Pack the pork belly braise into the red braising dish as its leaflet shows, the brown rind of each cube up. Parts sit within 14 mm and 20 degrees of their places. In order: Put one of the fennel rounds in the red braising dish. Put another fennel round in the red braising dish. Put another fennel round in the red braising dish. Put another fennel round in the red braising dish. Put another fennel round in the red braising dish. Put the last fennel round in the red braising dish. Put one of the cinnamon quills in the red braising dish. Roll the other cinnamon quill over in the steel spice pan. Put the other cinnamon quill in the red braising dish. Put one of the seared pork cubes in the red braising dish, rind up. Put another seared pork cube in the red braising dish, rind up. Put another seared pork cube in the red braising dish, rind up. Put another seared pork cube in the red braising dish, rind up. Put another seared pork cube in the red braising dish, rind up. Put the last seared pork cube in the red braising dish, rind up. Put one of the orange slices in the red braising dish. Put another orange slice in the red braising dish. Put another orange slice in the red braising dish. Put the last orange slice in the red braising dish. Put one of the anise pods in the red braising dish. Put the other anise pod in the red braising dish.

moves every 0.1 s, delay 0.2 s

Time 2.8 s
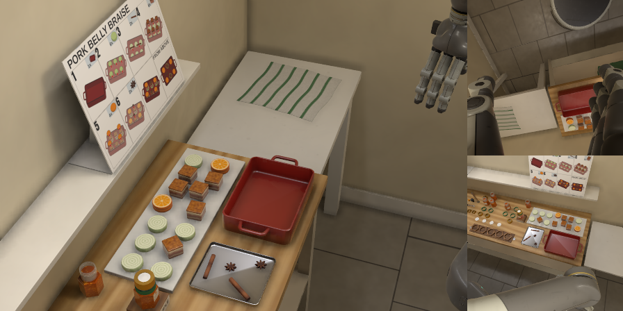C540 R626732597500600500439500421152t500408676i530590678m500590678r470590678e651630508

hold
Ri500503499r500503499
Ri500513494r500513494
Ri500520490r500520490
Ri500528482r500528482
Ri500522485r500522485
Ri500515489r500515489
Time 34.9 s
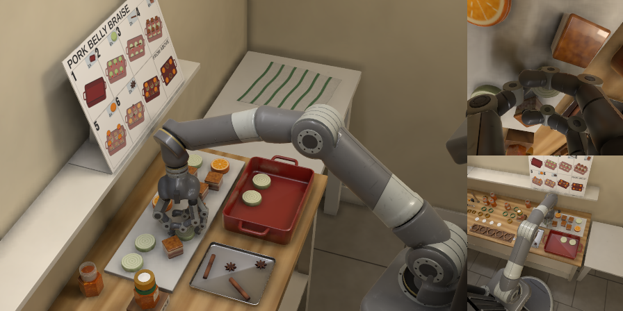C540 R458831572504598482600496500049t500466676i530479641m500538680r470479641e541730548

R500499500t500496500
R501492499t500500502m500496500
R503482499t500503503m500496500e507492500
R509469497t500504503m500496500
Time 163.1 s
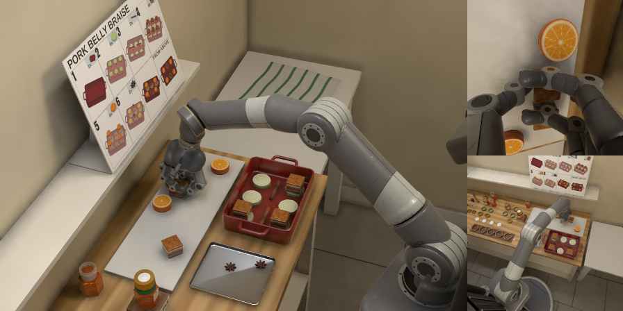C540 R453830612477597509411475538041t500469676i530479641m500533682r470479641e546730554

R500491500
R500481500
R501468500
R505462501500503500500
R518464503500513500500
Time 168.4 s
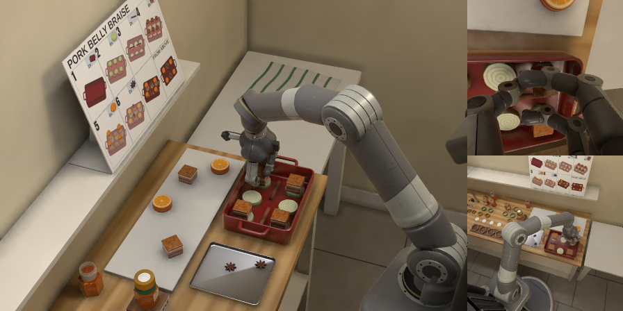C540 R512823622508597522533476591057t500459676i530479641m500539679r470479641e558709536

R454492500497503513500
R448500499497503515500
R448501499497503516500
R452501499498502515500
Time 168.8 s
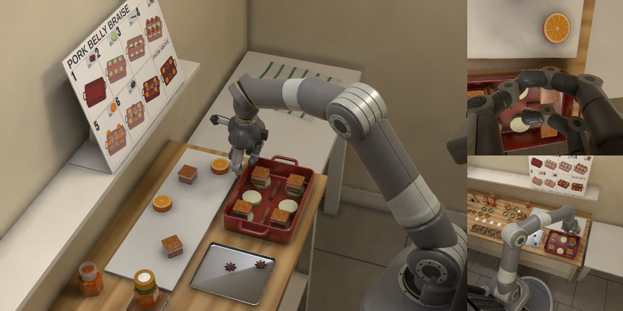C540 R498814622495598519539484591056t500459676i530479641m500539679r470479641e558709537

R457502499499501513500
R466503499499501510500
R476502500500500506500
R488502500500500503500
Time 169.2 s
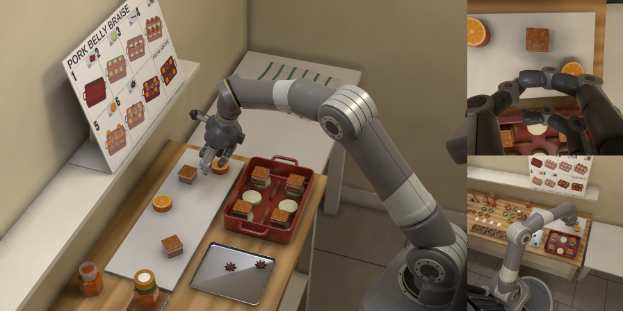C540 R476814622476596516544496590056t500459676i530479641m500539679r470479641e555714541

R497501500500500502500
hold
hold
R493504503
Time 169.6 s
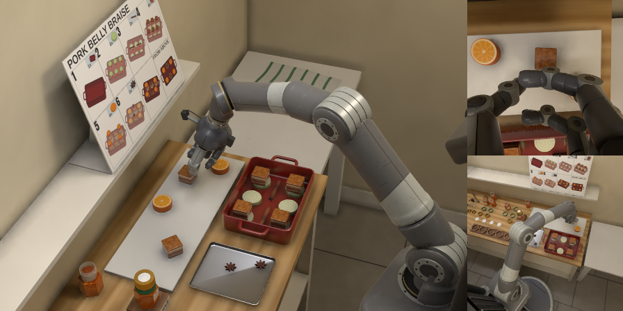C540 R469815622470594516544499590056t500459676i530479641m500539679r470479641e553716543

R486509506
R481515509
R480519510
R484519508
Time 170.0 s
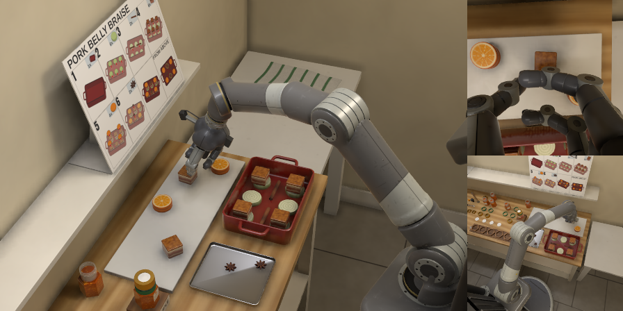C540 R467816623470594516544499590056t500459676i530479641m500539679r470479641e551718544

R490518505
R495514502501500501500
R498512501
R499506500
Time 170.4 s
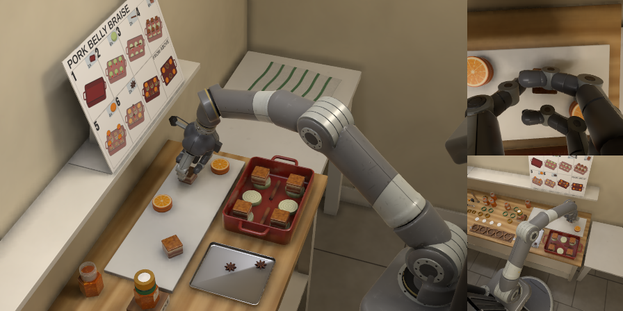C540 R460825627470594516544499590056t500459676i530479641m500539679r470479641e545727549

hold
hold
Rt500508500m500493500
Rm500496502
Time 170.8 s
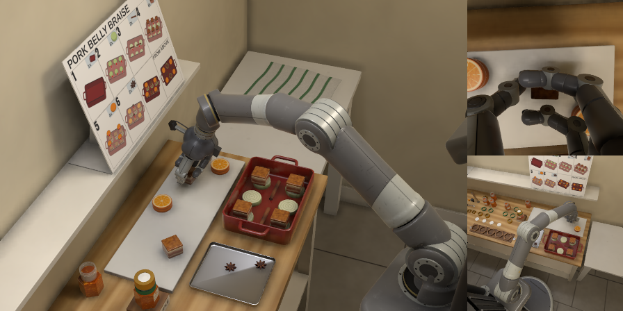C540 R459828627470594517544499590056t500459676i530479641m500539679r470479641e544728549

hold
Rt500504500m500496501
Rm500495501
Rm500494500
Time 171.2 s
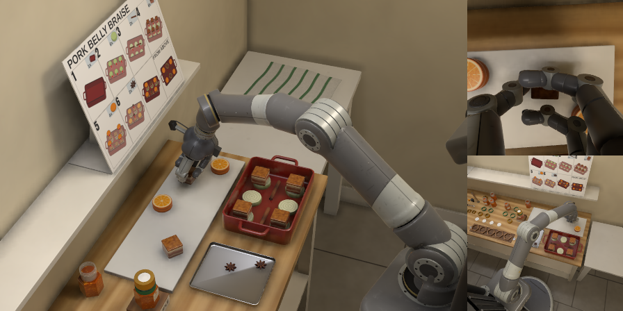C540 R459828627470594517544499590046t500466676i530479641m500535680r470479641e545728549

Rm500494500
Rt500503499m500493499
Rt500504498
Rt500506498m500494499
Rt500507497
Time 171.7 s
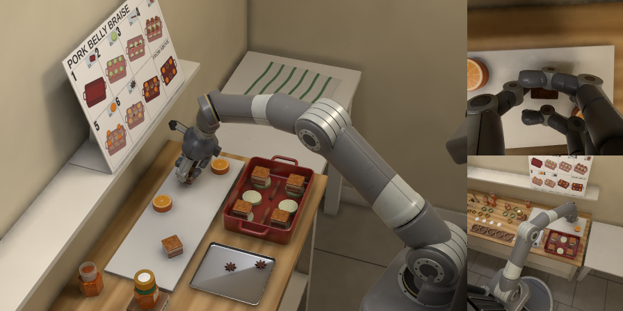C540 R459828627470594517544498590041t500466676i530479641m500531681r470479641e545728549

Rt500507498
R501499500
R502493499
R504486499
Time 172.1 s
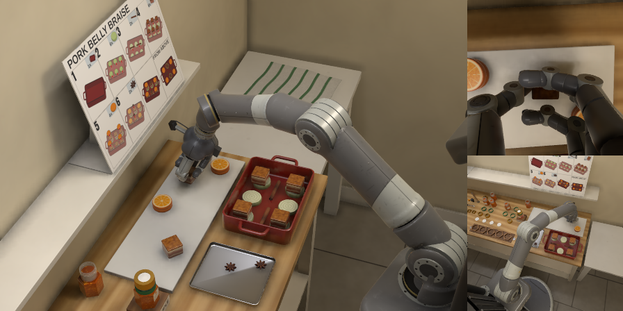C540 R459828627470594517544498590039t500468675i530479641m500531681r470479641e545728549

R511477496
R520472493
R531469489500499500500
R539471486500497500500
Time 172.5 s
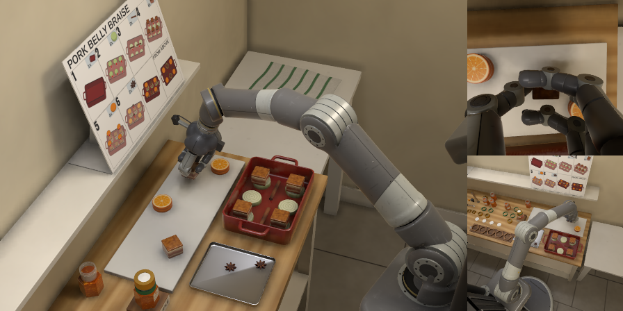C540 R463821626470594517544498590039t500469675i530479641m500532681r470479641e547724547

R544478483499497499500
R546486480499496499500
R546494478499496499500
R547499477499496499500
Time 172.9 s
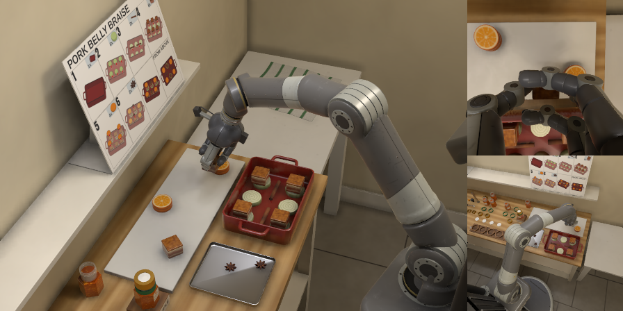C540 R480810619469594516541498591039t500469675i530479641m500532681r470479641e560709540

R544505479500497499500
R539509481500497499500
R530509486
R520507492499499499500
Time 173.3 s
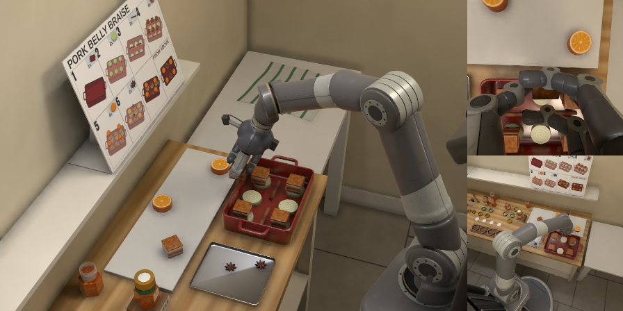C540 R499810609468594515536498593039t500469675i530479641m500532681r470479641e576699533

R509504496
R503502498
hold
hold
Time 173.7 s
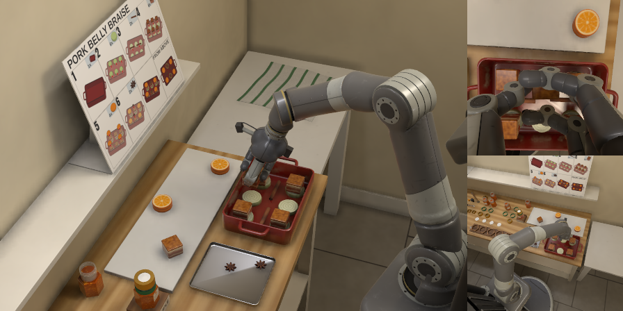C540 R507813606468594513534498594039t500469675i530479641m500532681r470479641e581696530

R499509500
R499519499
R499524499
R500522500
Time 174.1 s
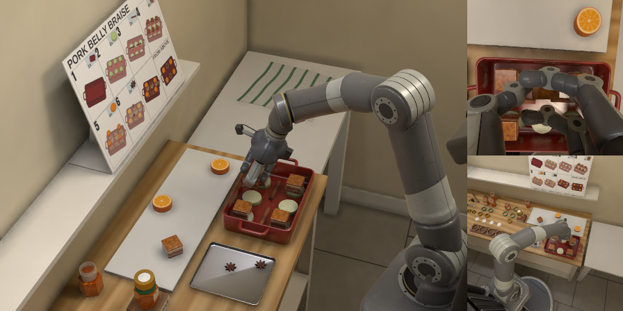C540 R507815605468594513534498594039t500469675i530479641m500532681r470479641e580697531

R501518500
R500513500
R500506499
hold
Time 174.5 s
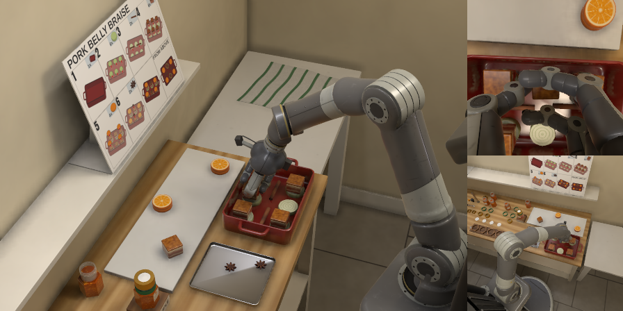C540 R507825605469594513534498594039t500469675i530479641m500532681r470479641e577699534

hold
Rt500493500m500507500
Rt500490500
Rm500507500
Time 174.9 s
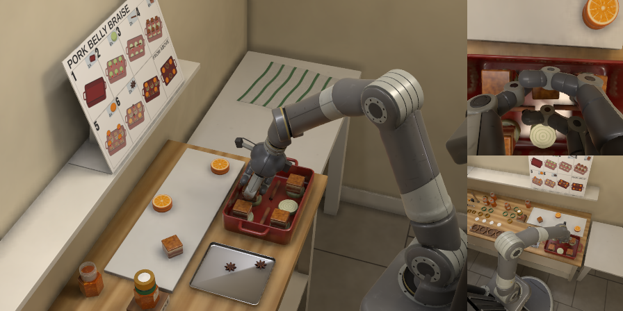C540 R507825605468594513534498594039t500469675i530479641m500532681r470479641e576699535

Rt500495500m500503500
Rt500501500m500500499
Rt500504501
Rt500505501m500499499
Rt500503501m500500499
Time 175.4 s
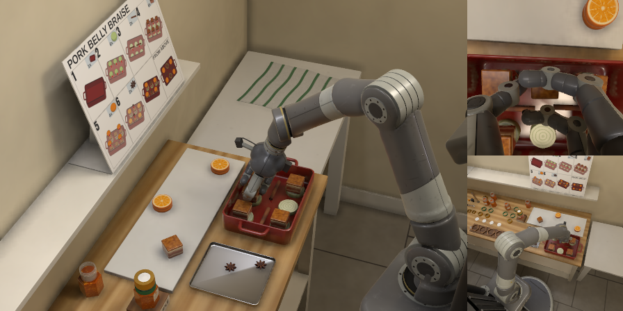C540 R507825605468594513534498594054t500460675i530479641m500538681r470479641e576699535

Rt500501500m500501498
Rt500499500m500502499
Rm500501499
Rm500501499
R500499500
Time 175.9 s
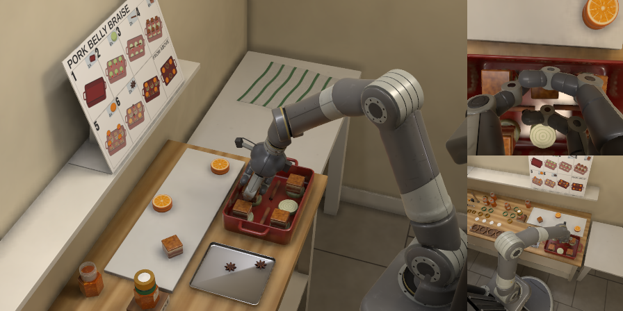C540 R507825605468594513534498594050t500464676i530479641m500538679r470479641e576699535

R500490500
R498479498500501500500
R489472487499504499500
R478473474499508498500
R469484463499512498500
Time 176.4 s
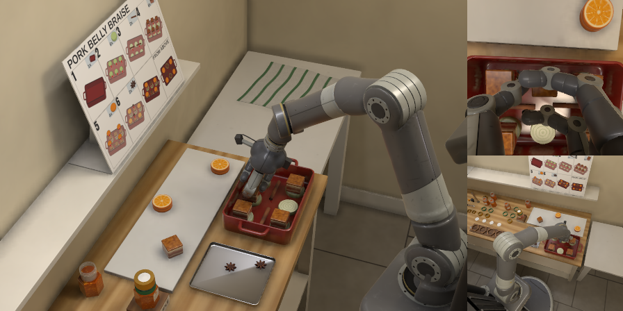C540 R506821605468594513535499594051t500464676i530479641m500538678r470479641e578698533

R464494457499515497500
R462499455499516496500
R461500454498517497500
R462500454498518497500
